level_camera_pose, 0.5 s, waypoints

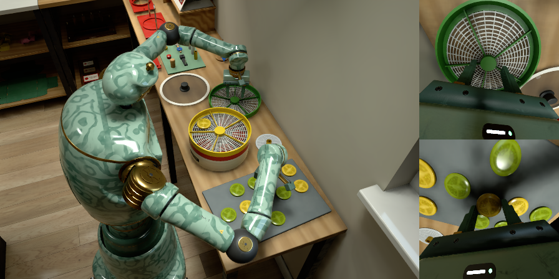R 194 1056 688, 1 100 1, -54 1 -84, 53. L 114 1049 1206, 0 100 -1, -100 0 5, 54. Base. Camera 1107, 0 75 67, 100 0 0
R549764422501600501446501416053 L528762552500600499400500505054 B500500500

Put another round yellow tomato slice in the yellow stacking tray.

R527738450499600500414500449053
